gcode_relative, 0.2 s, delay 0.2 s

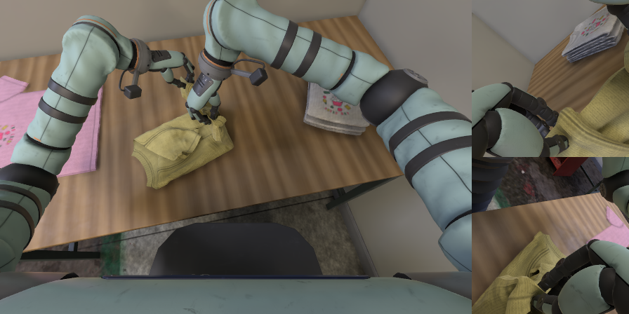R 409 60 151, 8 -14 -99, -49 86 -16, 0, tips 13 34 103, 18 47 105, 3 46 105. L 512 128 150, 11 -17 -98, -57 80 -20, 1, tips 15 -35 102, 21 -49 105, 4 -49 104. Base. Head 0 58. Camera 122 3 552, 42 0 -91, 0 -100 0

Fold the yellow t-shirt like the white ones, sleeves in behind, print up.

T1 G91 G1 X0.3 Y-0.5 Z0.2
T2 G91 G1 X0.0 Y0.0 Z0.0 A0.0 B0.0 C0.0 S0.0
